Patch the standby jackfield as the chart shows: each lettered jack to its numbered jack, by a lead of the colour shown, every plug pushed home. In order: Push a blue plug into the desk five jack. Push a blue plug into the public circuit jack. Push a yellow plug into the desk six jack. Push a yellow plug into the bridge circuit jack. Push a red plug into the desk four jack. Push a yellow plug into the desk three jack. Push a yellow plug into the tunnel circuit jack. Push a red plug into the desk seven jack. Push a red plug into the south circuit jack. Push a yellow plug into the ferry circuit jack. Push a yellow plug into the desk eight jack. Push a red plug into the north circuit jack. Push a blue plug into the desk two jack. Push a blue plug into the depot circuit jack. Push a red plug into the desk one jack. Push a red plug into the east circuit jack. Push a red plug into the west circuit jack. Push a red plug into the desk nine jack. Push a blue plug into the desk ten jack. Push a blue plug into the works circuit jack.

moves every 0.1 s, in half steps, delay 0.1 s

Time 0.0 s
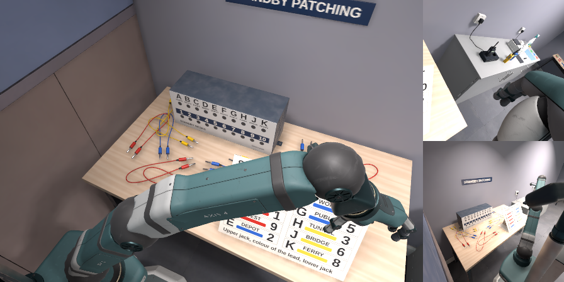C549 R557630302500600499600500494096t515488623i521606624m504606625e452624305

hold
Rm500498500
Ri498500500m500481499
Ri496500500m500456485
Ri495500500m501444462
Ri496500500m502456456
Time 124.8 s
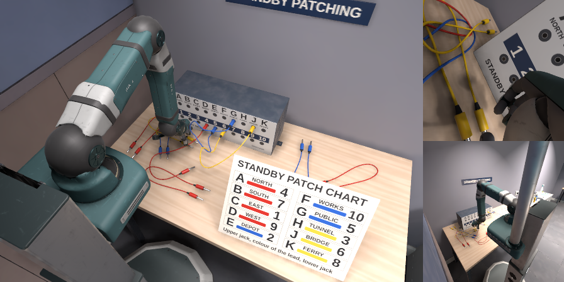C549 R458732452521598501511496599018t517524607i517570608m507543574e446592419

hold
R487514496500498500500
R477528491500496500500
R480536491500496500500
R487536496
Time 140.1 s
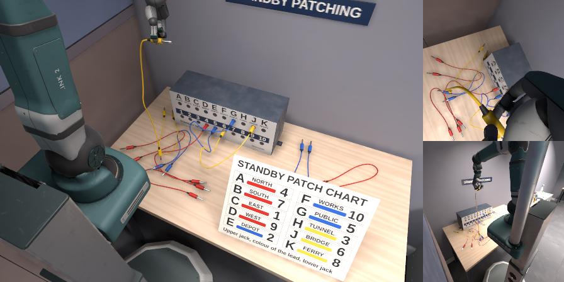C549 R451603427496580440506560580002t517534606i518558608m507545563e421528354

R521514490500508500500t503521488
R528518489500510500500
R530520487500510500500
R528520486500508500500
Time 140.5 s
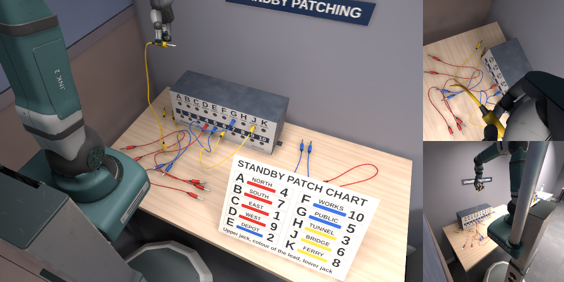C549 R455606425493580440509560579002t517534606i518557608m507545563e422528354

R528520486500508500500t504520489i504480486
R528520486500510500500t504516492i504484490m500501499
R528522486500510500500t503512495i502487493m500501498
R528522486500510500500t503510496i502489494m500501499
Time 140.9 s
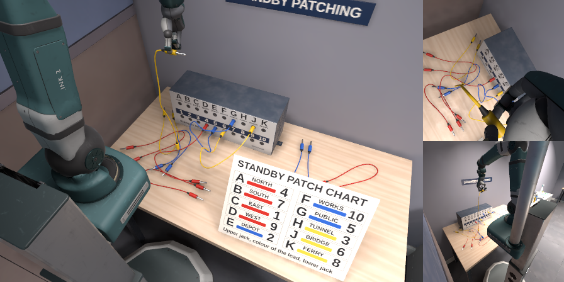C549 R461610422489580441515560578002t516534606i519557608m507545563e424528355

R528524486500508500500
R528528486501508499500
R526532483501510499500
R523534483500510500500
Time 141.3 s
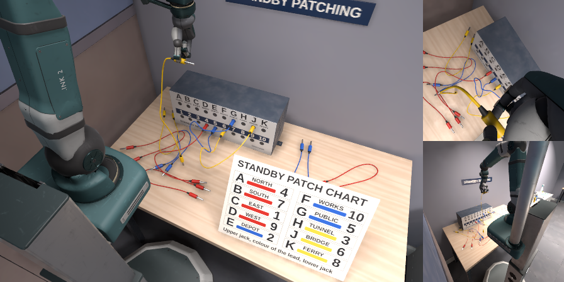C549 R467616419485580442520560577003t517533607i519557608m507546561e426529356

R521538482500508500500
R518544482500506500500
R516548482500506500500m500499501
R514552480501508499500
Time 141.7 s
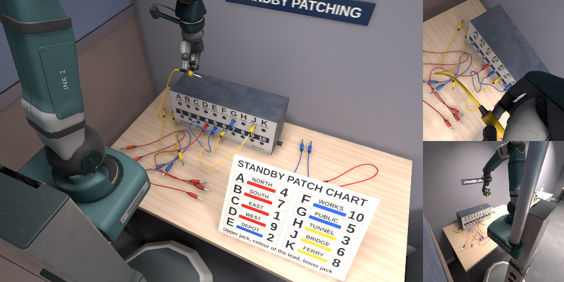C549 R471624415481580443525560576004t517533607i519557608m507546561e428529357

R514556475501508499500t502511494
R517560469500510500500t502513493
R521562465500512500500t503515492i503486492
R524568459500514500500t503517491i503485491
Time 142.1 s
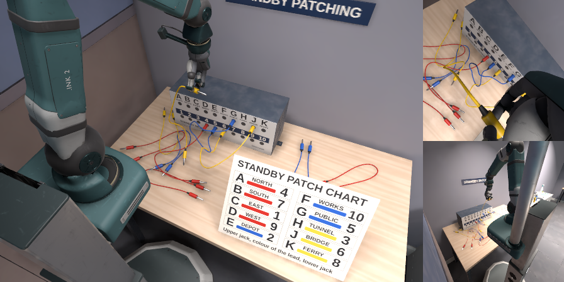C549 R474636410477580444530560574003t517533607i519557608m507545562e432530359

R527572453501514499500t504519489i504483489
R524580456501510499500t504521487i504481487
R519588468501500499500t504523486i505480486
R507596493501478499500
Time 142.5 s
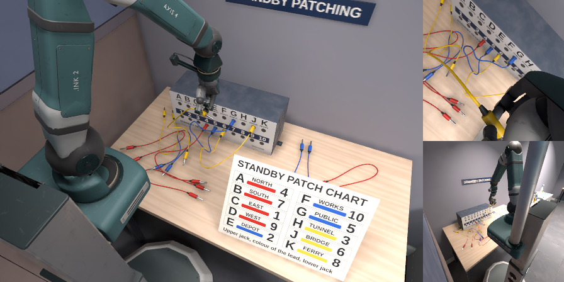C549 R479652401472580447537560571002t517534606i519557608m507545562e439533362

R491600520501456499500
R477592542503440497500
R467582555503432497500
R464576561503430497500
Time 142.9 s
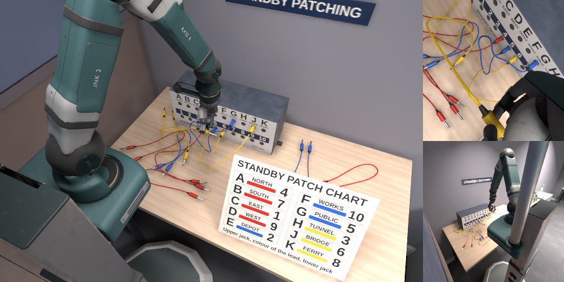C549 R479673403488580441517560579002t517534606i518557608m507545562e449541375

R464576564503430497500
R464578564503430497500
R462580563503428497500
R462580563503428497500
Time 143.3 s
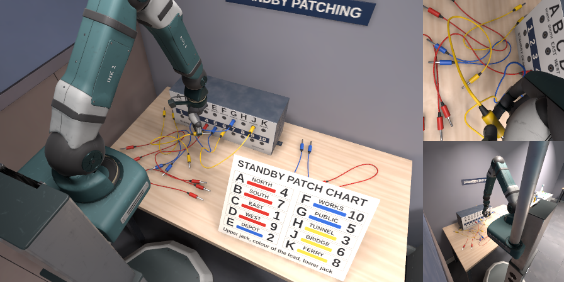C549 R473690416520581444476559577002t517534606i518557608m507545562e450552391

R463580565504430496500
R462582566504430496500
R460584568503430497500
R460586568501430496500
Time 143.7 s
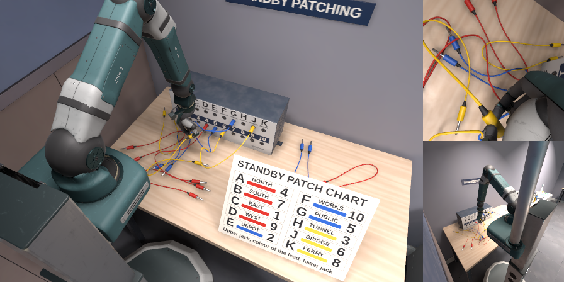C549 R466708431547581463442559556002t517534606i518557608m507545562e447566406

R467582569504434496500
R484566572503452497500
R504546572501472499500
R517528562501488499500
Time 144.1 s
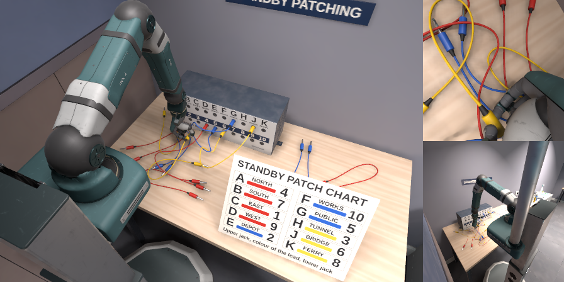C549 R460725447560579489424560525002t517534606i518557608m507545562e442583418

R520516548
R513508527
Rt504521488i504481488
Rt504519489i504483489
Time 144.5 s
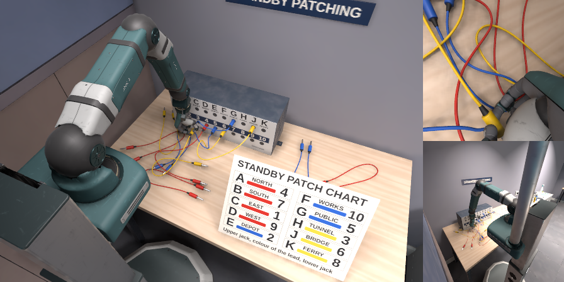C549 R464729457560579492423561521002t517534606i518557608m507545562e442592420

R500498500t503515492i503486492m500501499
Rt503511495i502490495
hold
hold
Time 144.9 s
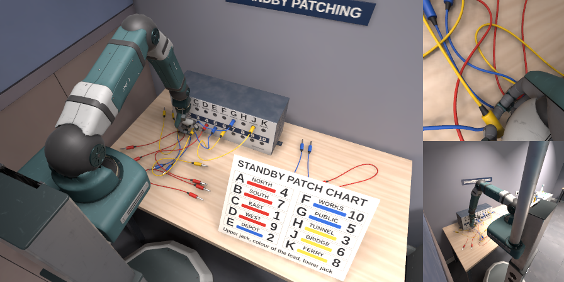C549 R464729457560579492423561522003t518534607i518557608m507546562e442591420

hold
hold
R503498508499498501500t501511494m500499501
R504496516
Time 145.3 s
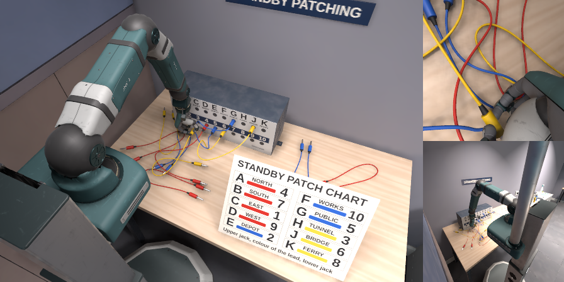C549 R464729457560579492423561521004t518533607i519557608m507546562e442591420

R504496513497498500500
hold
R503500506500500500500
R506500511
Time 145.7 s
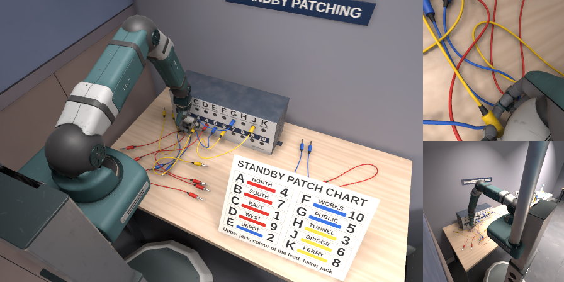C549 R465728460560579492423561519003t518533607i519557608m507545562e442592420

R507500513
R506500511
hold
hold
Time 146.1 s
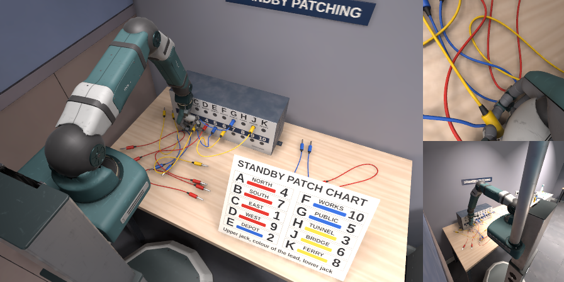C549 R466728462560579492423561520003t518533607i519557608m507545562e443594420

R500500500
hold
hold
hold
R501498504501498499500
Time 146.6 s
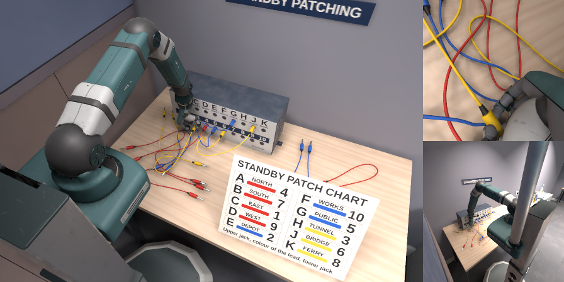C549 R466728462560579492423561520003t518533607i519557608m507545562e443594420

R503498508504498499500
R503498508504498499500
R501498507506498497500t502512493i502489493
R503498508506496497500t502515492i502487492
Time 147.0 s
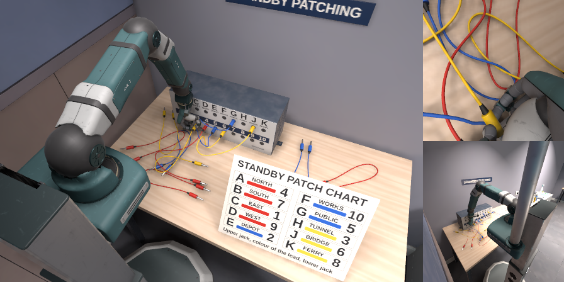C549 R466728463561579494423561520003t518533607i519557608m507545562e443594420

R504498507506496497500t502517490i502485490
R504500507506496497500t502519489i502483489
R503500508506498497500t502520488i502481488
R504498510508498497500t502522486i503479486
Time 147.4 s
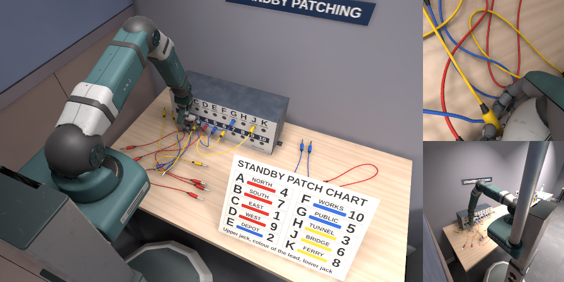C549 R467728464562578499424561521002t519534606i520557608m507545562e442593420

R504498507508496497500
R503496506506496497500
R501496504506496497500
R503498506506496497500
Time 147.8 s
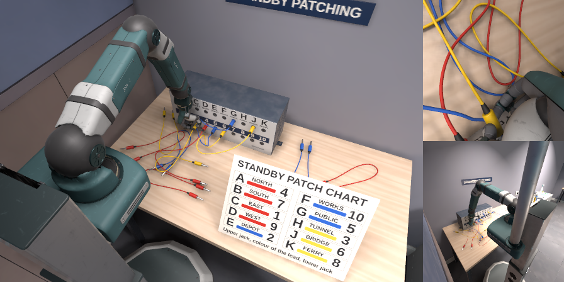C549 R467728465564577504424562522002t519534606i519557608m507545562e443592420

R501498507507498496500
R501498507508498497500
R503496508507496496500
R503496508506496497500
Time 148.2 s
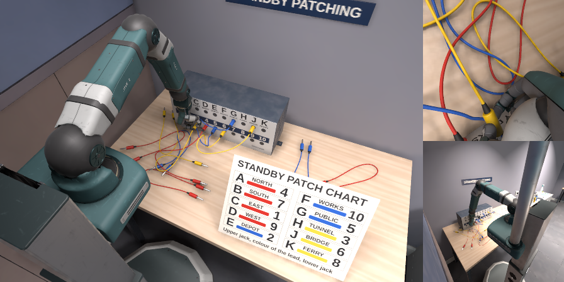C549 R467728465565575509425562523002t519534606i519557608m507545562e442591420

R503496508507496496500
R504496510507496496500
R504496510507496496500
R504496510507498496500
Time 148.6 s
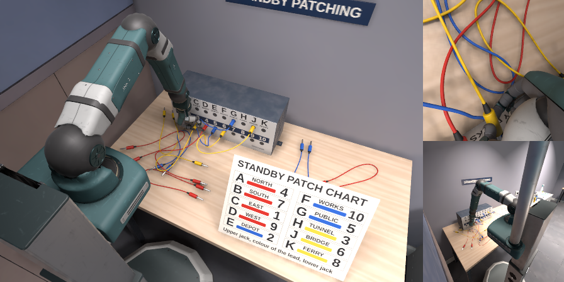C549 R467728466566574513426563523002t519534606i519557608m507545562e442591420

R504496510507498496500
R506496511507496496500
R504496513507496496500
R504496513508498497500
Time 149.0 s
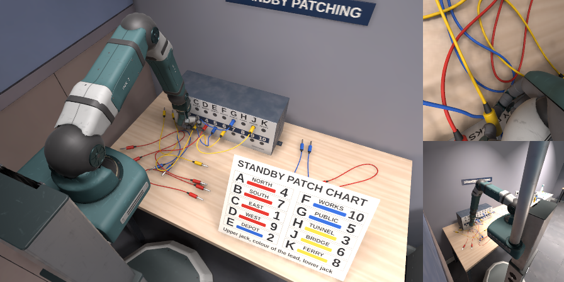C549 R467728466567572518426563524002t519534606i519557608m507545562e442591420

R506496514508498497500
R506496514507496496500
R506496514507496496500
R507496516507496496500
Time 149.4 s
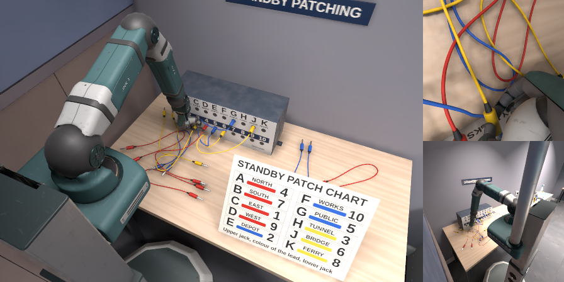C549 R468728466569569522427564525002t520534606i519557608m507545562e442590420

R507496516510498496500
R508496517510498496500
R510496518507496496500
R511494523507496496500
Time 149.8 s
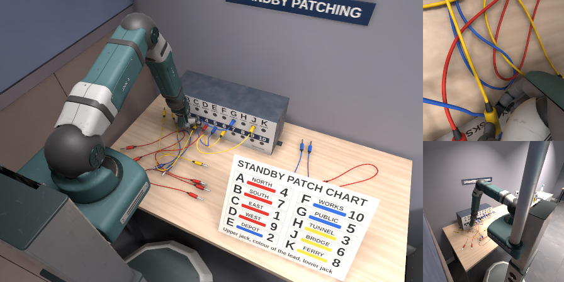C549 R468728467570567527428565526002t521534606i519557608m507545562e442591420

R511494523507496496500
R510496521507498496500
R508496520509498494500
R510496521509496494500
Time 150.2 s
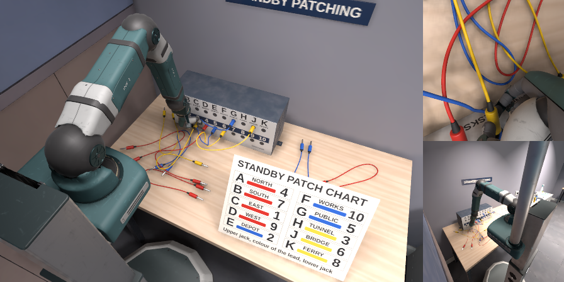C549 R469728469570564531429565526001t521535605i519557608m507545562e443591420

R511496523507496496500
R511494523506498497500
hold
hold
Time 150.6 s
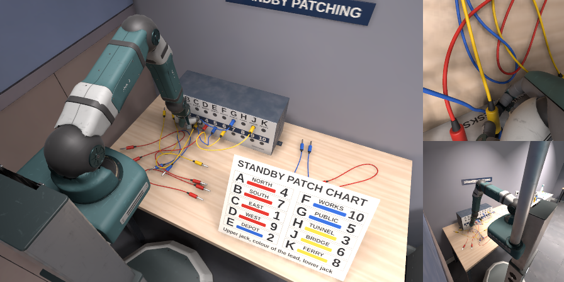C549 R469728469571561535430566526001t522535605i519557608m507545562e443592420

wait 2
R507494516t499519490i503480487m500500501
R504494510t498510496i501490493m500499505
R501496504t496499501i499502498m500498508
R497496497t496495503i499506500m500499507
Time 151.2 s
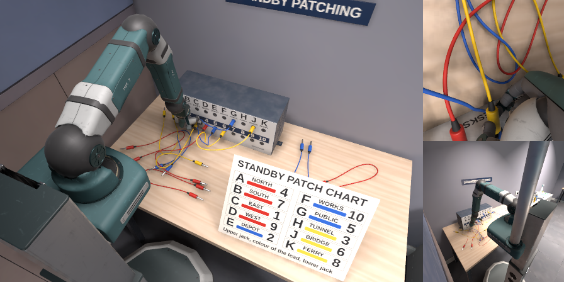C549 R469728469571561535430566527001t521535605i518558608m507544565e443592420

R492496486506502500500t496494503i499506500m500500503
R487498476508504500500i500505500m500500502
R485500470511506500500t499498500i500502500m499500504
R486500472511506500500t500500499
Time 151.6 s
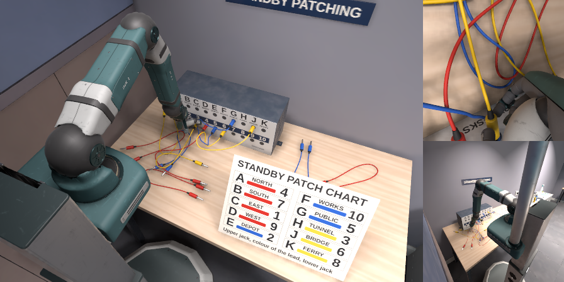C549 R467727466572559537431565531010t517529608i518564608m507543571e442590420

R490500482t501501498i500499500
hold
R500500500500500500500
Rt500501500
Rt500505500i500495500
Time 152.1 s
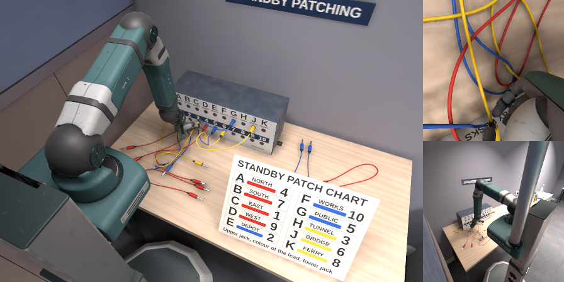C549 R465727463573557538431563535009t518530606i518564608m506543574e442590420

hold
Rt500504500i501495500
R503500500i501495500
Rt500501500i501495500
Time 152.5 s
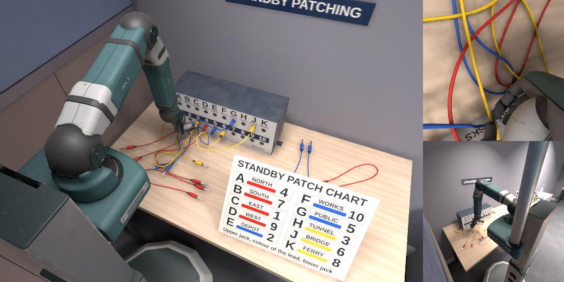C549 R465727463573558538431564535002t518534606i518560608m506543574e442590420

R500500500t500501500i500495500
Rt500502500i500495500
Rt500503500i500495499
Rt500499500i500499499
Rt500504497i501494496m500500499
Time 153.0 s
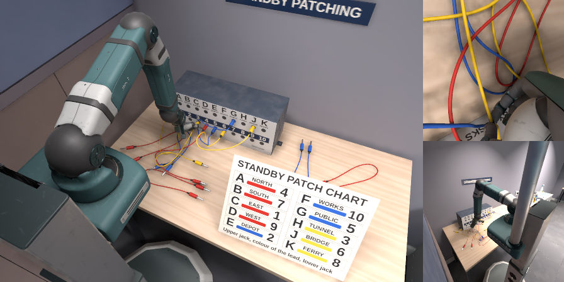C549 R465727463573558538431564535000t518536607i519555609m506543574e442590420

Rt501510494i502489493m501500497
R504498504t502513493i503487492
R506498509i502487492m500500497
R507498513t501511494i500489493m500500497
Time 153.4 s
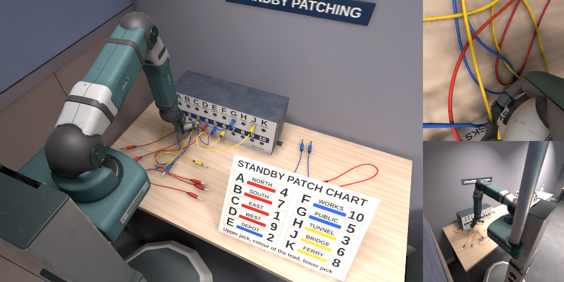C549 R465727463573558537431564535000t518536606i521553608m507543571e442590420

R508496520t501512493i502488492m500500497
R508496523m500500497
R511494525t501511495i502488493m500500497
R513494530m500500497
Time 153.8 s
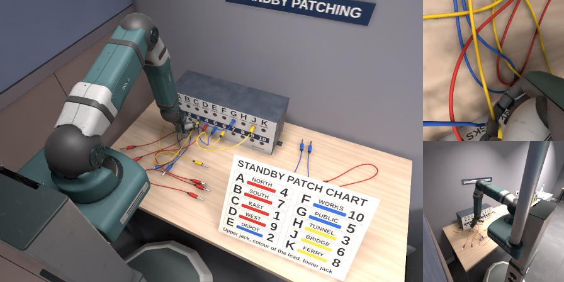C549 R466728463573558537431564535000t519537604i519553607m506543568e442591420

R515492533
R515492533504500499500m500500497
hold
hold
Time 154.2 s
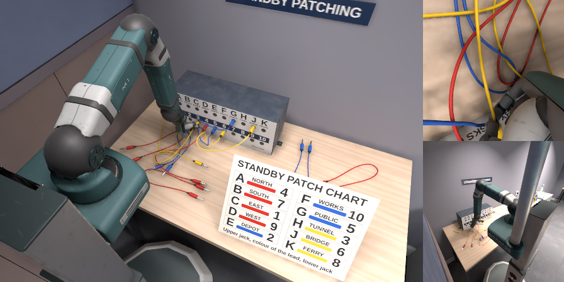C549 R466728463573558537431564534000t519537604i519552606m507543565e442591420

Rm500501499
Rt499514493i502488495m500502499
R515490530t500516492i503488494
hold
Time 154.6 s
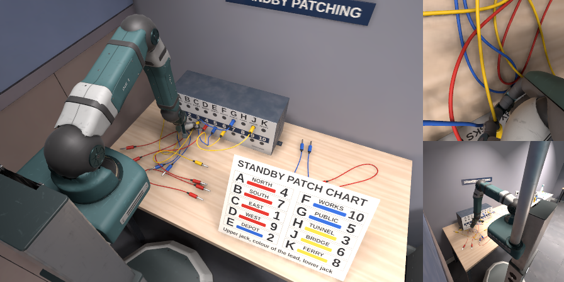C549 R466728464573558537431564534000t520537605i520550604m507544563e442592420

Rt499516491
R515488527i502489496
hold
hold
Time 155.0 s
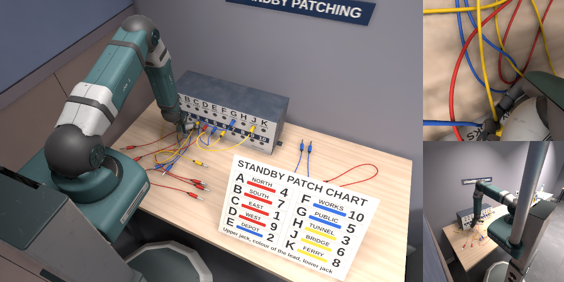C549 R467729464573558537432564535000t522539605i520550602m507545562e442592420

R510488521
R504486516t497507497i500497500m500500502
R503488511t496491500i498513503m500499507
R500488506t496482501i497523503m500499507
